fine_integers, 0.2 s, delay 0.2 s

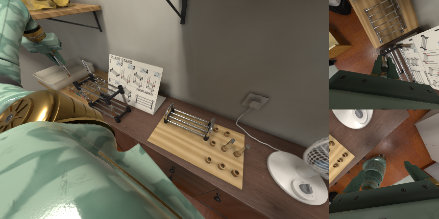R 341 -334 1052, 0 0 -100, -18 -98 0, 110. L 122 799 1127, 11 25 -96, 92 -39 1, 15. Base. Head 46 49. Camera 118 56 1379, 46 47 -75, 72 -70 0
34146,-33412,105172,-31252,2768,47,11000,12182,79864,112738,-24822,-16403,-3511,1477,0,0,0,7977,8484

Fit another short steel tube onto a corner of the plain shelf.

34161,-33430,105156,-31249,2766,50,11000,12401,80025,109205,-24819,-16402,-3507,0,1,3,-1,7980,8489
